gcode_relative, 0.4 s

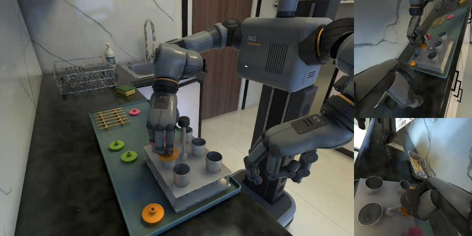R 639 105 119, -1 -1 -100, 71 70 -1, 9, tips 17 32 123, 24 56 124, 6 58 124, -14 43 57. L 547 335 156, 0 -1 -100, -76 66 -1, 54, tips 17 -11 124, 27 -82 125, 6 -82 124, -13 -40 67. Base. Camera 852 462 428, -49 -73 -48, -82 57 -2

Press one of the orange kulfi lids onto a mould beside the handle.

T1 G91 G1 X-9.5 Y-45.4 Z28.5 A0.0 B-0.1 C-2.1 S34.0
T1 M100 (thumb) 0.0 -9.3 0.0
T1 M100 (index) 1.2 11.6 -0.1
T1 M100 (middle) 0.0 10.8 0.0
T1 M100 (ring) -0.1 -2.5 7.6
T2 G91 G1 X0.0 Y0.0 Z0.0 A0.0 B0.0 C0.0 S54.5
